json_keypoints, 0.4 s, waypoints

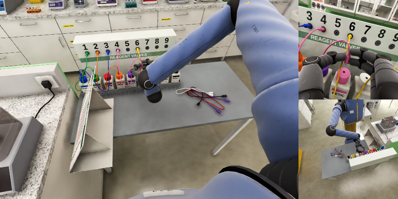R 827 -158 993, 100 1 -1, 1 -99 16, 5, tips 0 -16 158, 15 11 160, -15 12 161. Base. Camera 132 -24 1507, 62 -16 -77, -25 -97 0
{"arm": {"points": [706.7, -158.8, 994.2, 826.6, -145.1, 991.2, 826.8, -170.2, 995.4], "thumb": [0.0, -16.2, 158.5], "index": [15.2, 11.1, 160.4], "middle": [-15.2, 12.3, 160.7]}, "base": [0.0, 0.0, 0.000]}

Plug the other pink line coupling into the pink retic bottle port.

{"arm": {"points": [700.9, -158.6, 975.2, 820.8, -147.6, 975.9, 820.9, -167.3, 979.1], "thumb": [0.0, -3.8, 151.5], "index": [15.2, 0.6, 154.4], "middle": [-15.2, 0.9, 154.7]}, "base": [0.0, 0.1, 0.000]}
